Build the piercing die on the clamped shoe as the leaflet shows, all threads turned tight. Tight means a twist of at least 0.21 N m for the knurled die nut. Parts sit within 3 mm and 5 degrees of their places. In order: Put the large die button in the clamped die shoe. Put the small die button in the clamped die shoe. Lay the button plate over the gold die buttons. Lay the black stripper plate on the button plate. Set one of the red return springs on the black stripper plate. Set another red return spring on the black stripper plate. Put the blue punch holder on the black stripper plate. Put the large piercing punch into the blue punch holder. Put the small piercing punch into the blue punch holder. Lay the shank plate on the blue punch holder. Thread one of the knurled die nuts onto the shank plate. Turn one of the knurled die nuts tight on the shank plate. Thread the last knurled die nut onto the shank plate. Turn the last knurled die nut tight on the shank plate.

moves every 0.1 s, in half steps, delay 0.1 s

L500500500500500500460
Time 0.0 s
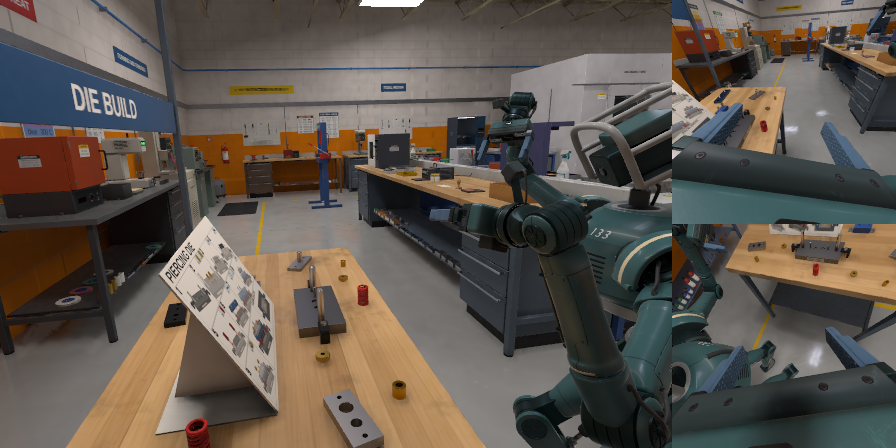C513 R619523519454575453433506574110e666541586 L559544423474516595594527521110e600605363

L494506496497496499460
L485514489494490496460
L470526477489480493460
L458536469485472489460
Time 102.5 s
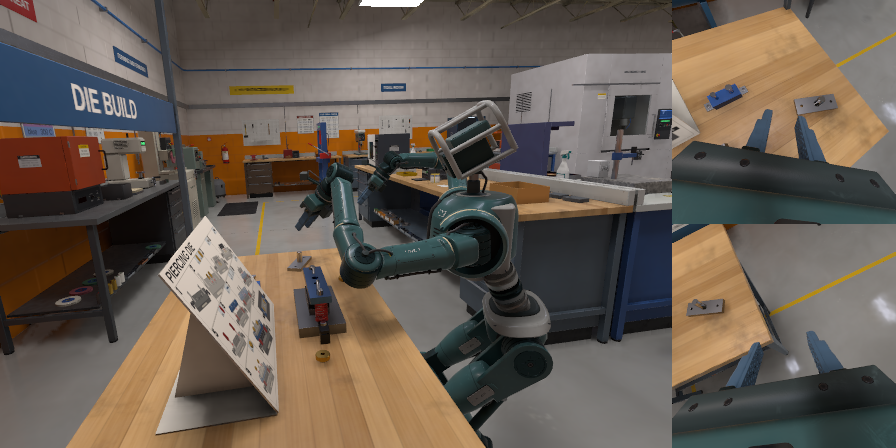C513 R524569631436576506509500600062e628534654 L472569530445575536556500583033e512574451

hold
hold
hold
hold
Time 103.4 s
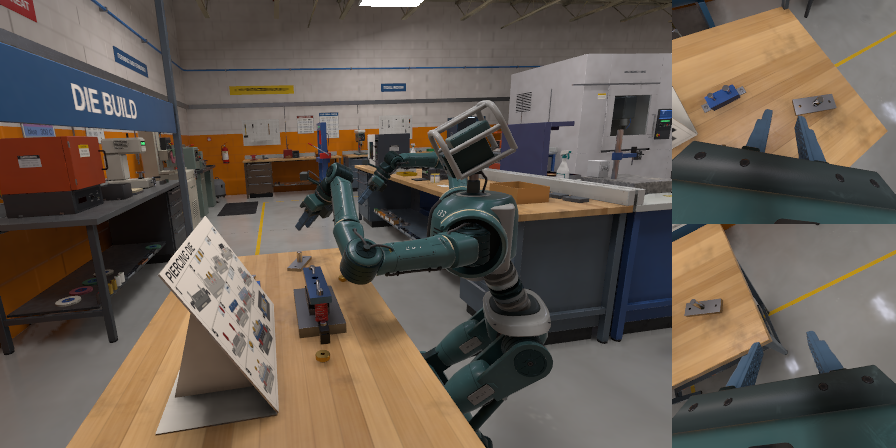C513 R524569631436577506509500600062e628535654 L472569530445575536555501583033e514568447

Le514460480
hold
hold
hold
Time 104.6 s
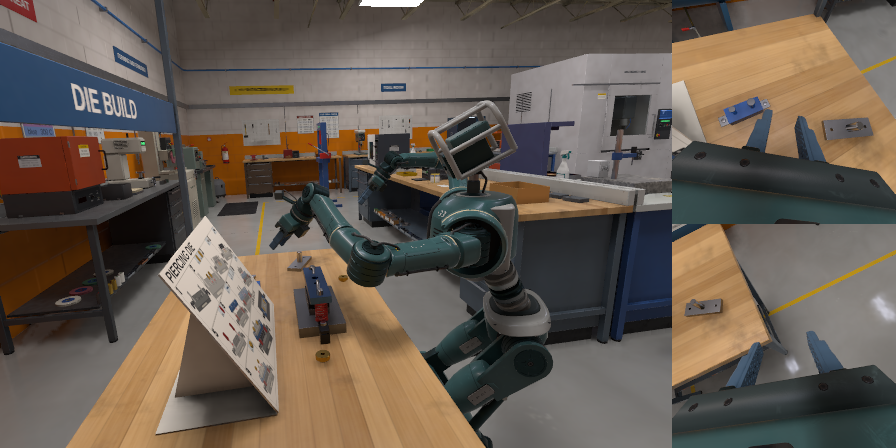C513 R524569631436577506509500600062e628534654 L447584518439573529543500590033e516572441

L426542462501486504500
L446530476501490502500
L472516487
hold
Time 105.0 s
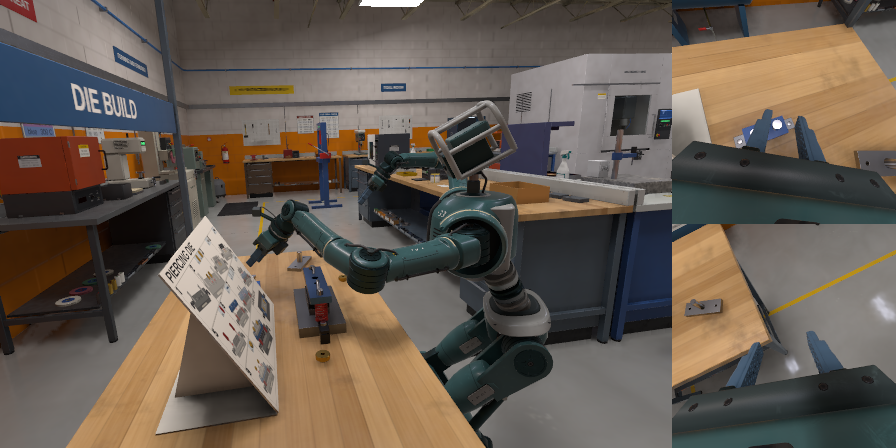C513 R523569631436577506509500600062e628534654 L433592511435572524535500594033e515575443

hold
hold
L503510501
L503522503501500502500
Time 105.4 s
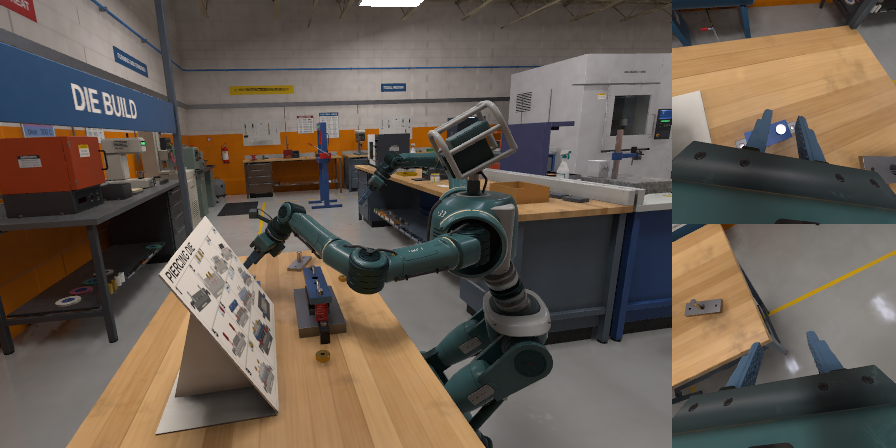C513 R524569631436577506509500600062e628534654 L433593511435572524535500594033e516575443

L503534503
L503538503
L503532501
L501522502
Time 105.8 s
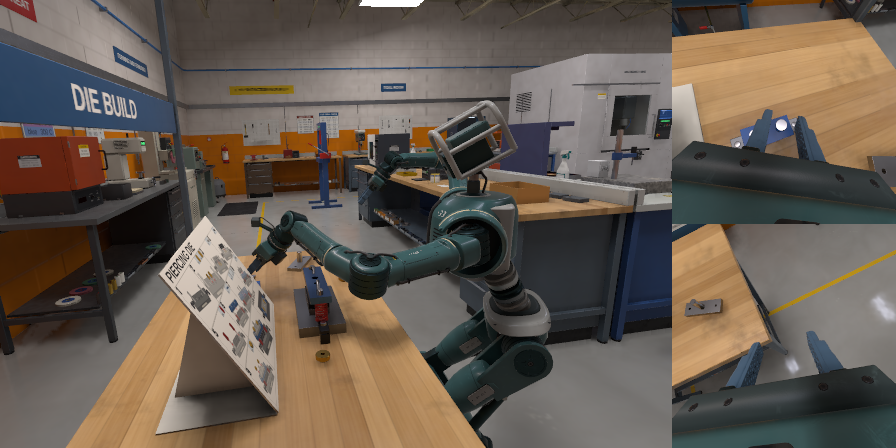C513 R523569631436577506509500600062e628534654 L434600511435572524535500594033e516578441

L500510500
hold
hold
hold
L500500500500500500467
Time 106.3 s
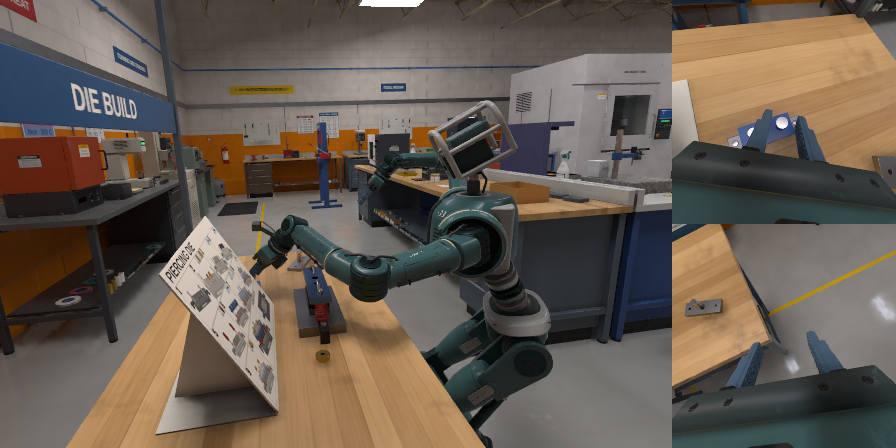C513 R523569631436577506509500600062e628534654 L434601511434572524535500594033e516579441

hold
hold
hold
hold
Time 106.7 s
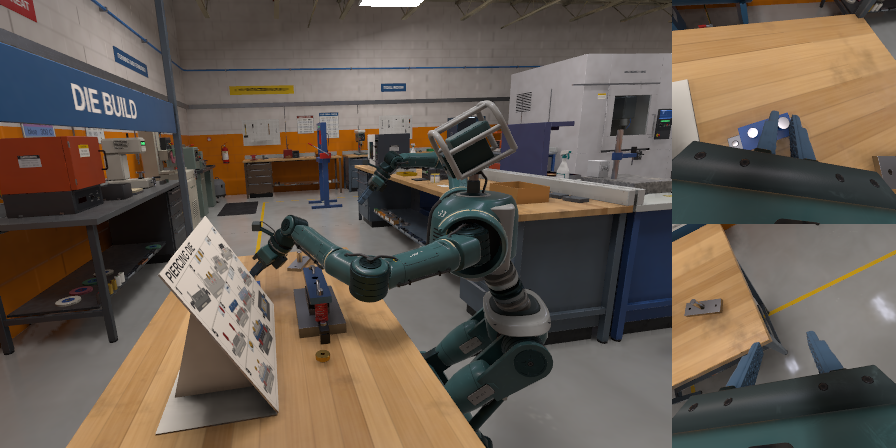C513 R523569631436577506509500600062e628534654 L434601511434572524535500594016e516579441

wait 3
L500484500
L502464499e498478501
L514434491500496500500
L530418478500492500500
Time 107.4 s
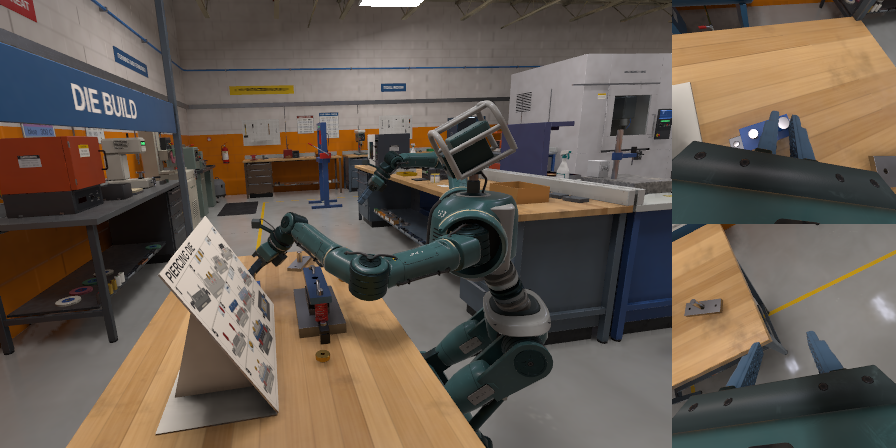C513 R523569631436577506509500600062e628534654 L434596511434572524534500594016e516575441

L554422461500490500500
L571438445500490500500
L585450436499488498500
L589454434499486498500
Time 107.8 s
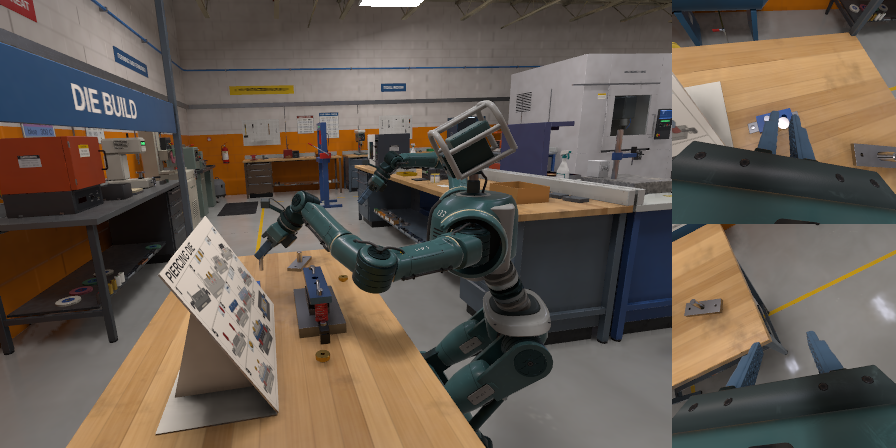C513 R523569631436577506509500600062e628534654 L446581502433571519528500596016e523570431

L589458436499486498500
L591462436499488498500
L590466434499488498500
L592474433501486497500
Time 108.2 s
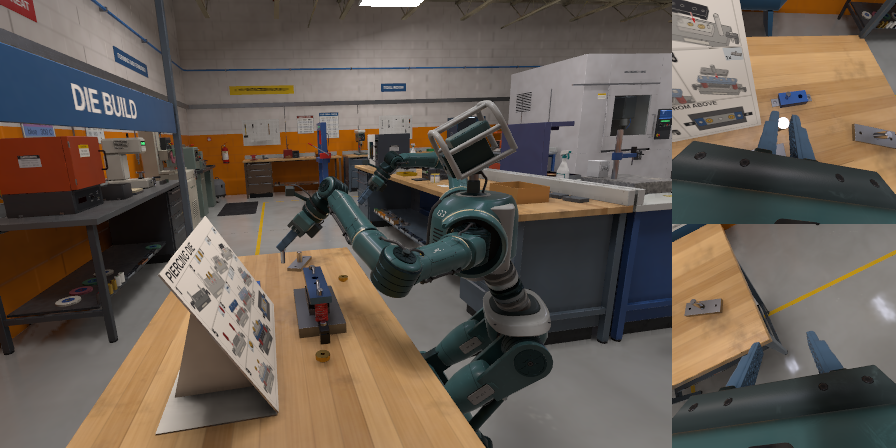C513 R523569631436577506509500600062e628534654 L465572489431572513519500598016e533568420

L587496437501486497500
L577520443500488500500
L550534462499492498500
L521536483499496498500
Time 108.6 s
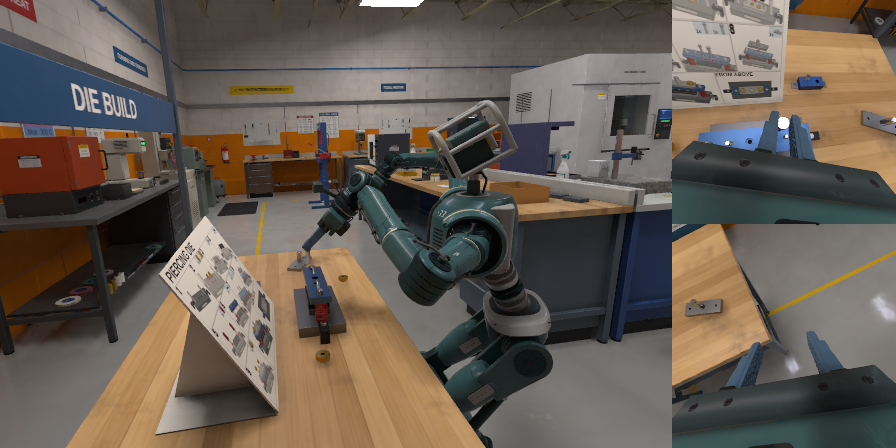C513 R523569631436577506509500600062e628534654 L482573476430571507510500600016e546569411

L504524499
hold
hold
hold
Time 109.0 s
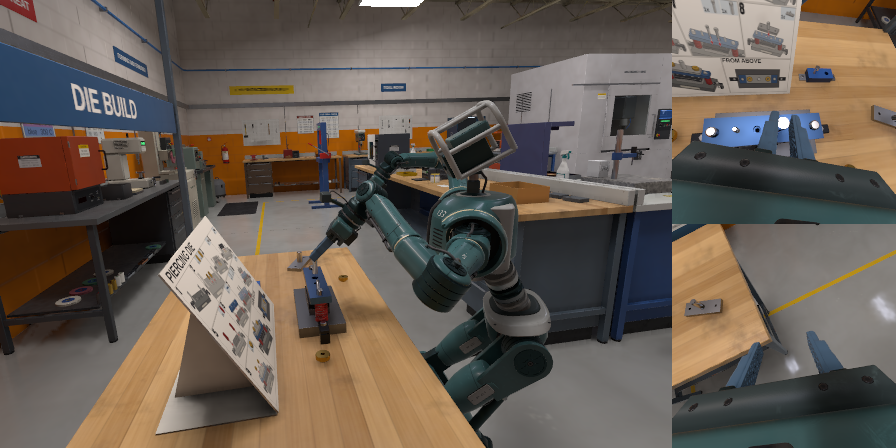C513 R524569631436577506509500600062e628534654 L483577476431572506509500600016e547570410

L497504499502498499500
L495510498
L497516497502500499500
L500520500
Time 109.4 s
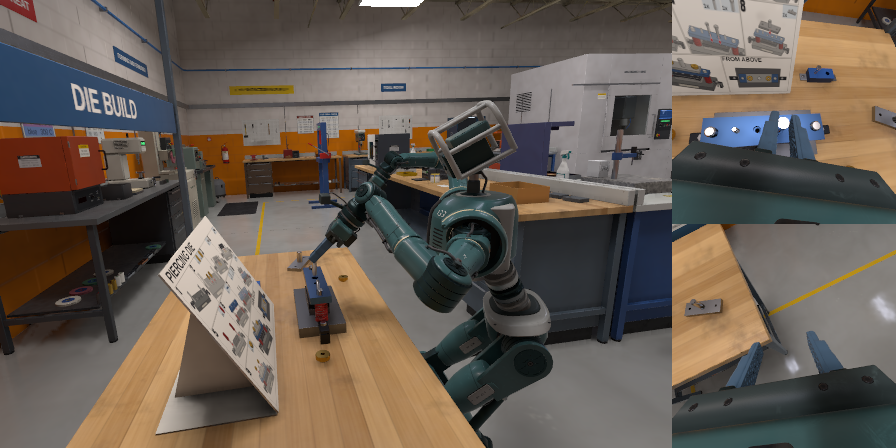C513 R523569631436577506509500600062e628534654 L482578475431572506508499600016e548570409

L500520500
L500518500
L500514500
L500510500
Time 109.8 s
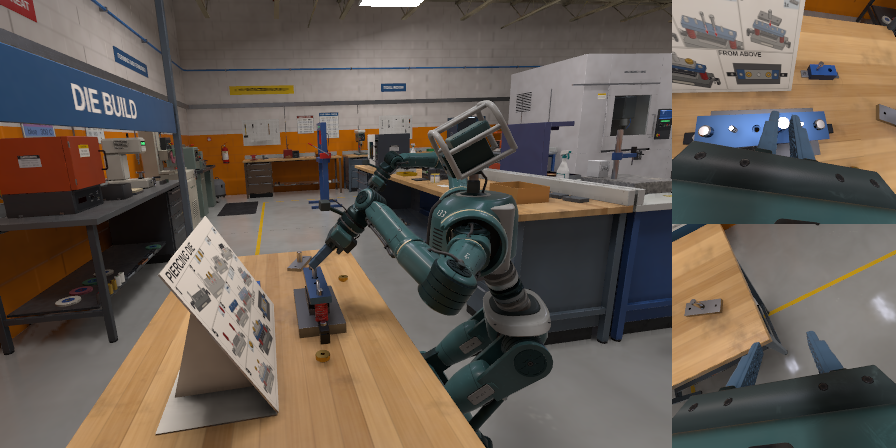C513 R524569631436577506509500600062e628534654 L482582475431572507509499600016e550571408

hold
hold
hold
L502506499
L502514499
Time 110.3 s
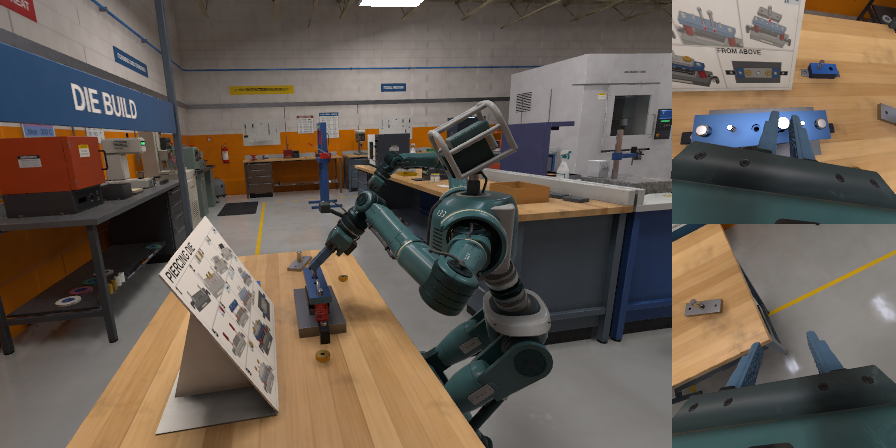C513 R523569631436577506509500600062e628534654 L482583475431572507508499600016e550571408

L500522500
L500524500
L500520500
L502514499
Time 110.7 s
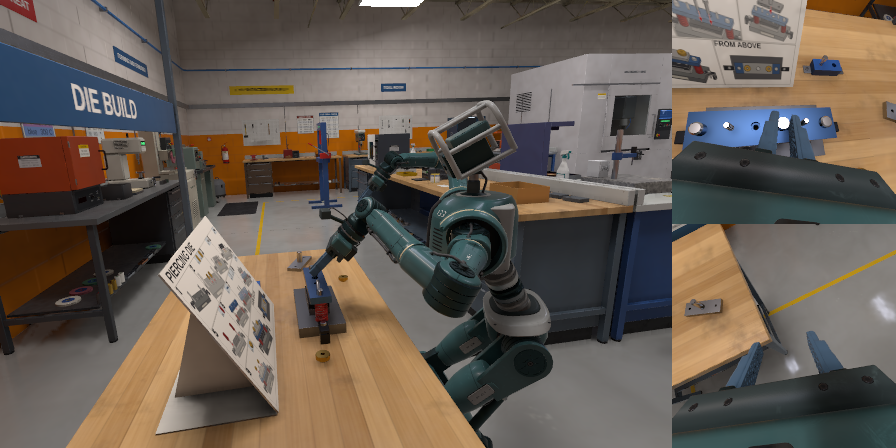C513 R523569631436577506509500600062e628534654 L482588475431572506508499600016e552572408

hold
L500502500
hold
hold
L500500500500500500510
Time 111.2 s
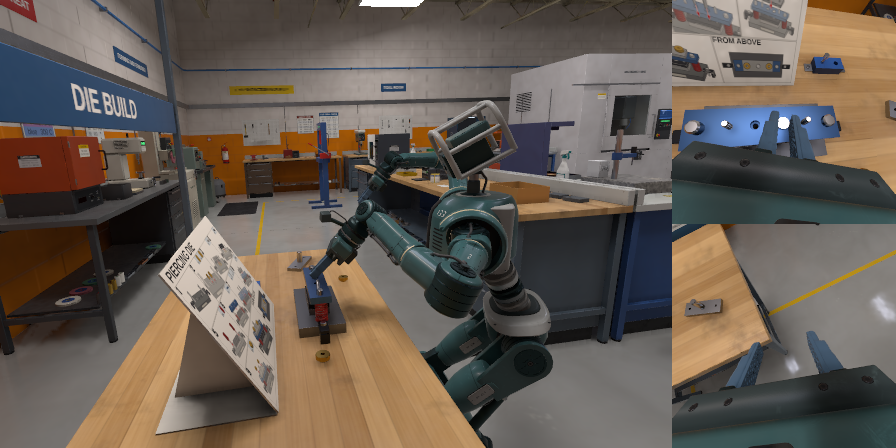C513 R523569631436577506509500600062e628534654 L482589475431572506508499600016e552572407

hold
hold
hold
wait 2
L500486500
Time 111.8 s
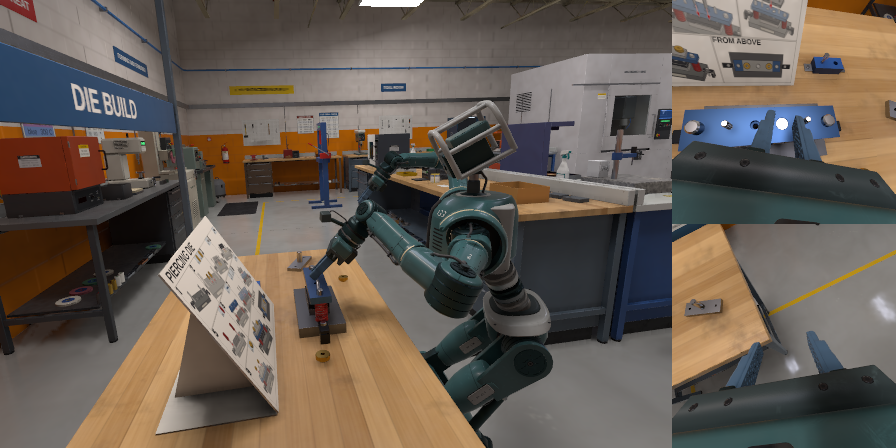C513 R524569631436577506509500600062e628534654 L482589475431572506508499600026e552572407

L496472501
L477460513e465492520
L454462526e444490532
L431480537e431494543
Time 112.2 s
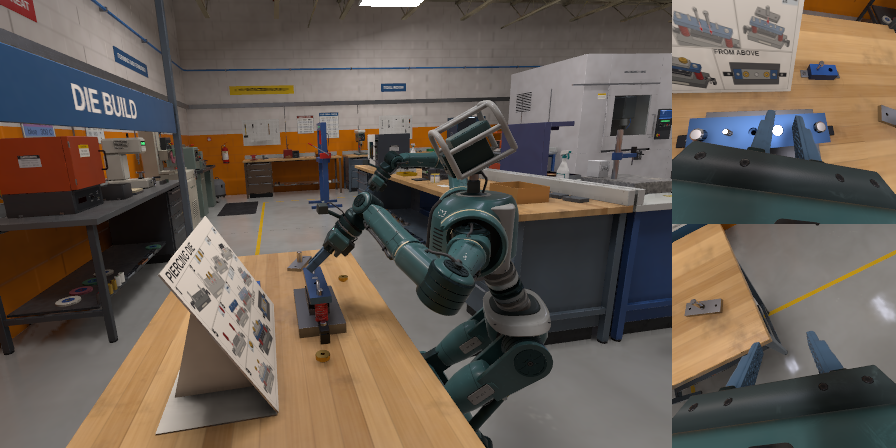C513 R524569631436577506509500600062e628534654 L478582478431572507509499600026e545570411

L416502544498500501500e430498548
L411518548
L411522548
L411526547
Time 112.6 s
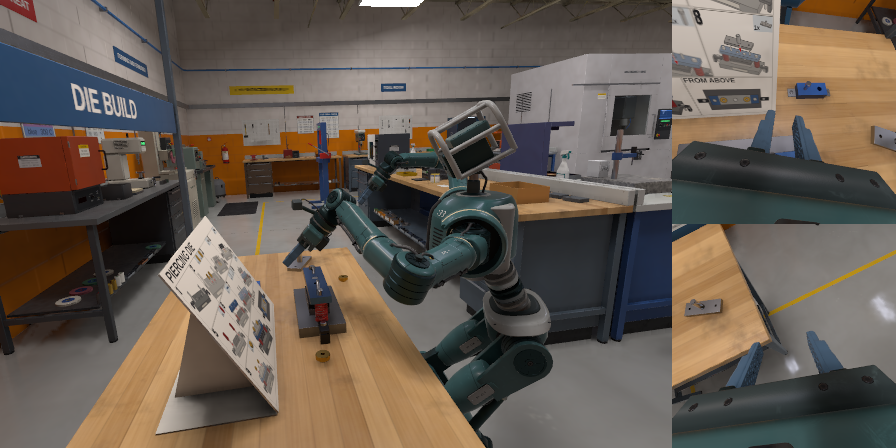C513 R524569631436577506509500600062e628534654 L460584487431573506508500600026e531571422

L413528546
L413528546499502503500
L415526547
L429522538
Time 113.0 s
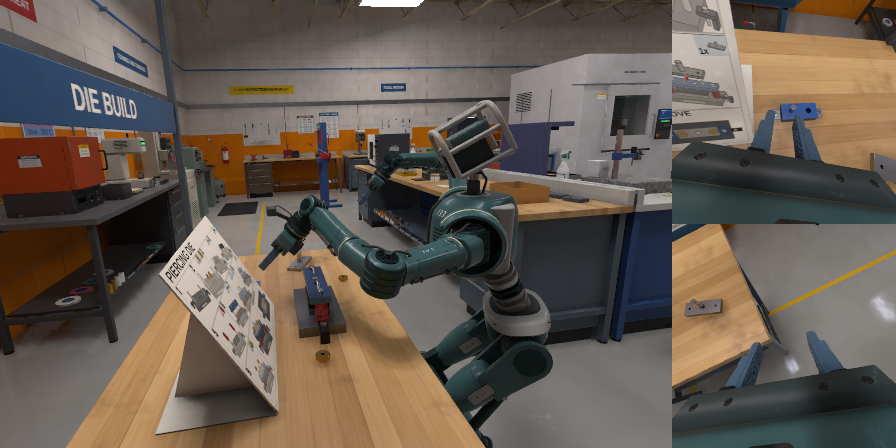C513 R524569631436577506509500600062e628534654 L442589497431573506509500600026e520573434

L449516528
L473508514
hold
L499500498
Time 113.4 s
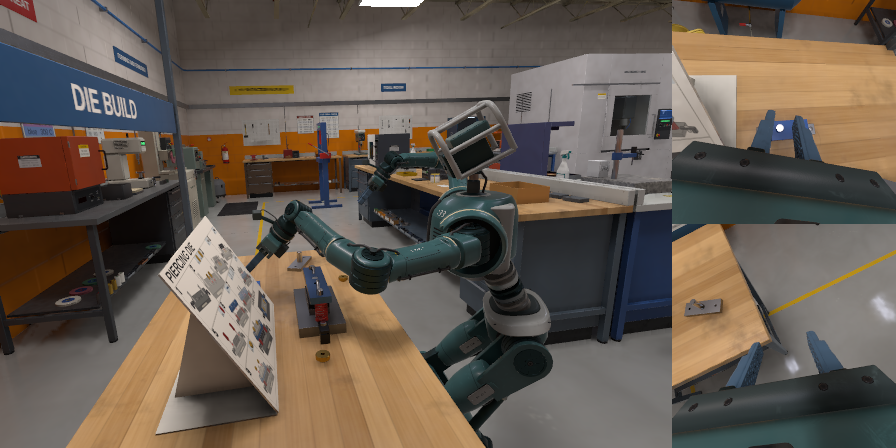C513 R523569631436577506509500600062e628534654 L435592501431572506509500600026e517574440

L499500498
L500502500500500500503
L500512500
L501524502501500502500
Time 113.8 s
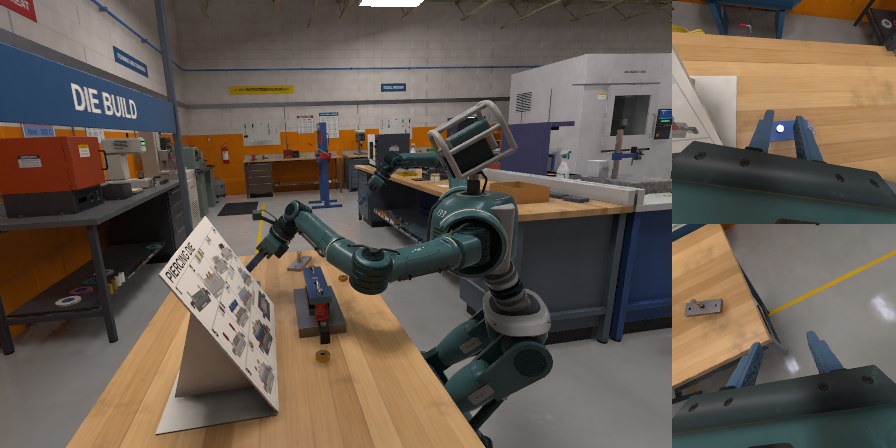C513 R524569631436577506509500600062e628534654 L435592500431572506509500600029e517574440

L500536500
L501540502e505512492
L500534500e501506497
L500524500
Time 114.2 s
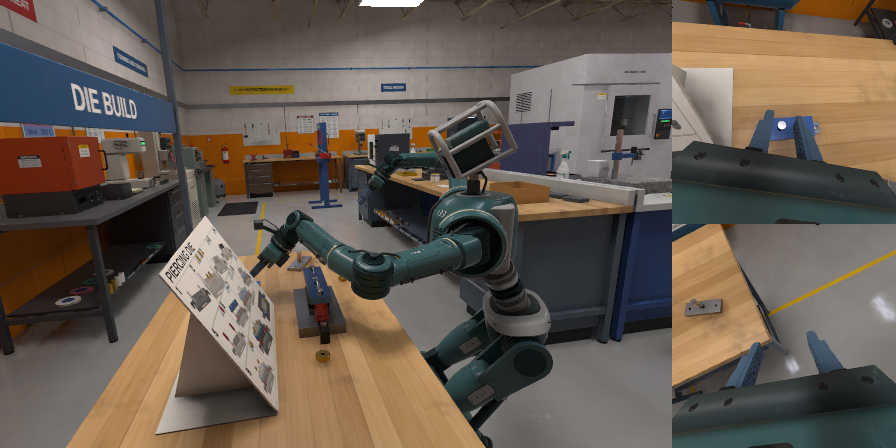C513 R523569631436577506509500600062e628534654 L435600501430571506509500600029e518576439

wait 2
L500500500
hold
L500500500500500500471
hold
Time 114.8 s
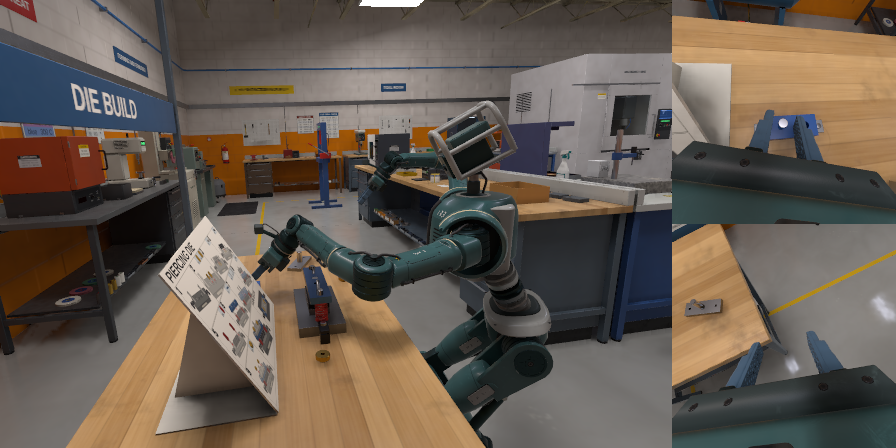C513 R523569631436577506509500600062e628534654 L435601501430571506509500600029e518577438

hold
hold
hold
hold
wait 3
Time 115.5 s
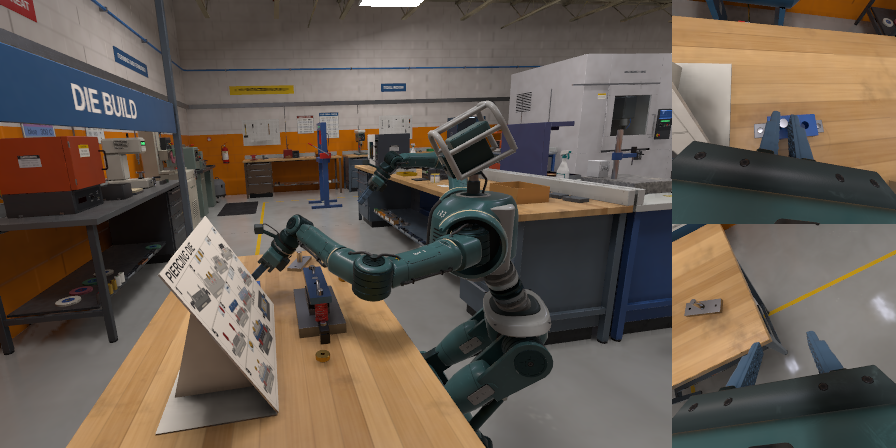C513 R524569631436577506509500600062e628534654 L435601501430571506509500600012e518577438

hold
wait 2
L500484500
L500464500
L505434496
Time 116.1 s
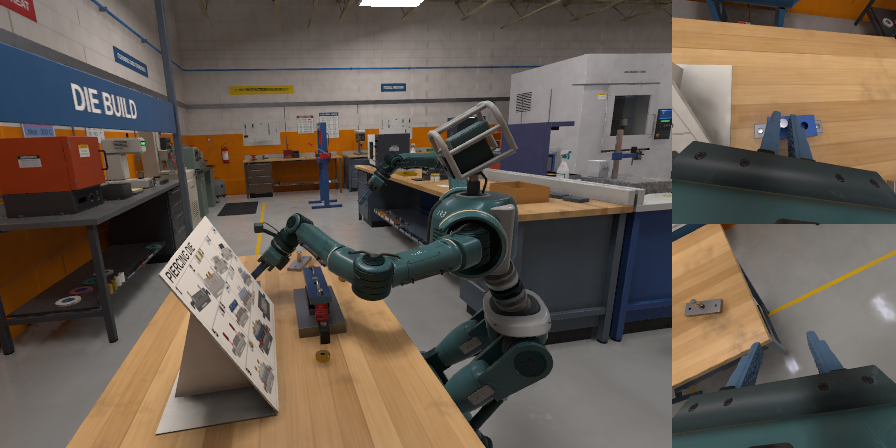C513 R523569631436577506509500600062e628534654 L435598500430571506509500600012e518576439

L515412488
L541414472
L564430454
L579452442
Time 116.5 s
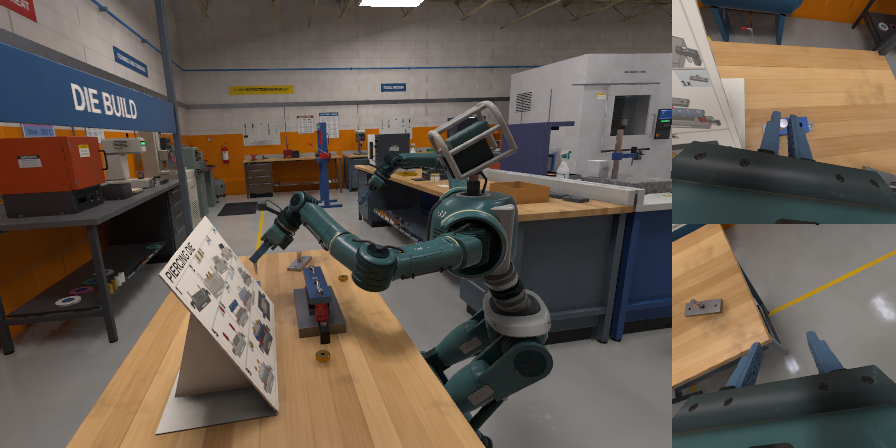C513 R523569631436577506509500600062e628534654 L443581495430571507509500600012e521570434

L587466437499498498500
L591478436
L593484435e570492431
L593488435501500497500
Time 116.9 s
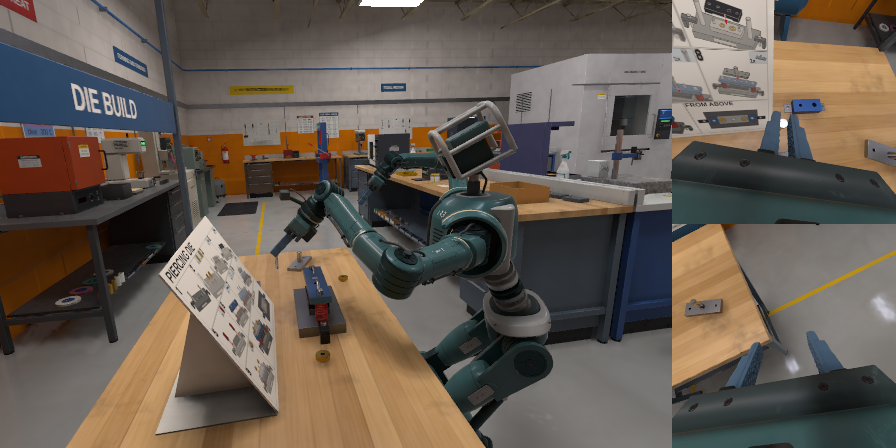C513 R523569631436577506509500600062e628534654 L461575482430571506509500600012e533569420

L593490435
L589498436
L582506441
L561516458
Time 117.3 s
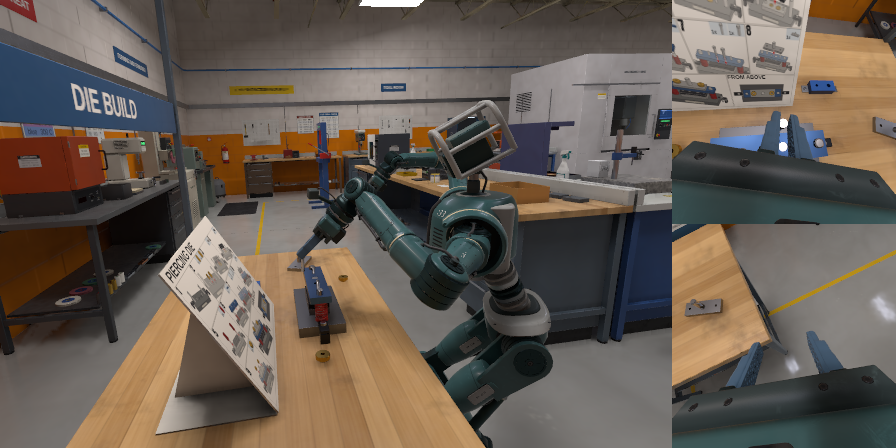C513 R523569631436577506509500600062e628534654 L480574469430571506509500600012e551570408

L534520477499500498500
L512518491
hold
hold
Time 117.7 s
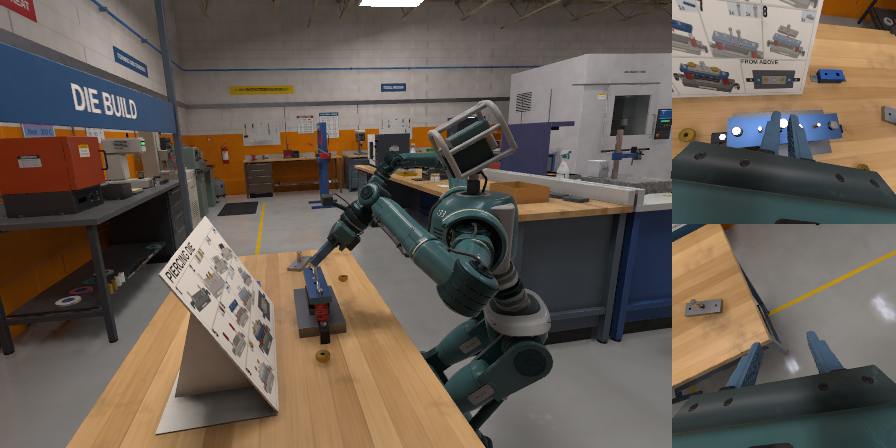C513 R523569631436577506509500600062e628534654 L484577466431572506509500600012e558570405

hold
L500504500
L500510500
L500516500
L500518500
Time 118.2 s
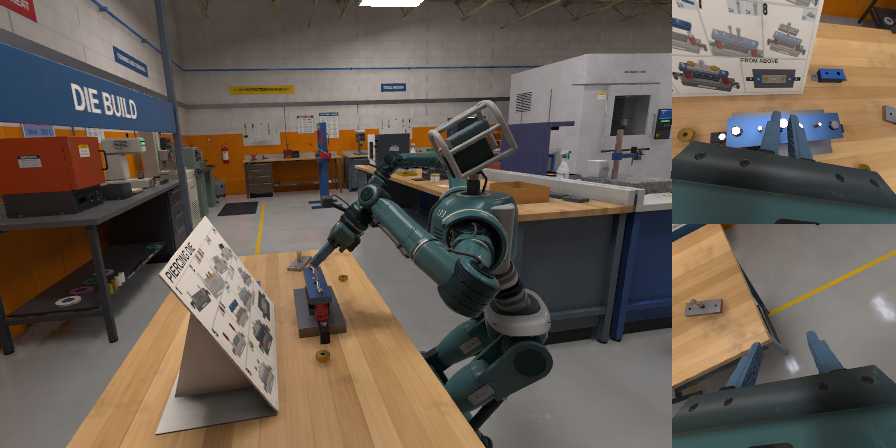C513 R523569631436577506509500600062e628534654 L484578466431572506509500600012e558570405

L500516500
L500514500
L500512500
L500508500
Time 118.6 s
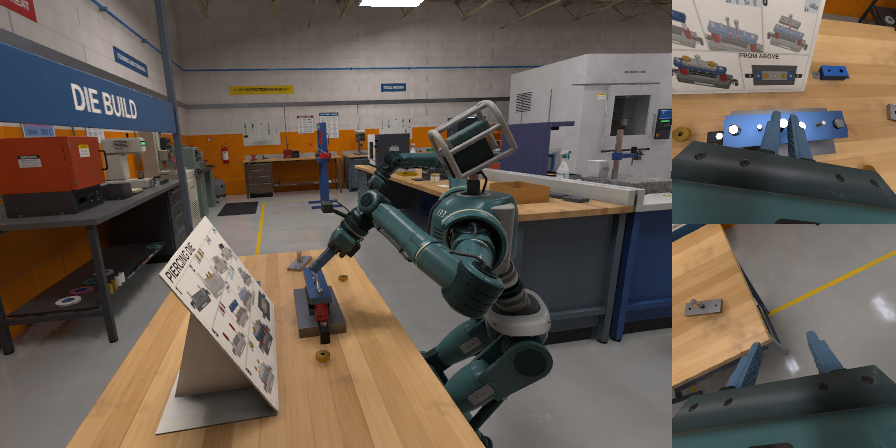C513 R523569631436577506509500600062e628534654 L484582466431572506508500600012e560571404

L502506499
hold
hold
L500500500
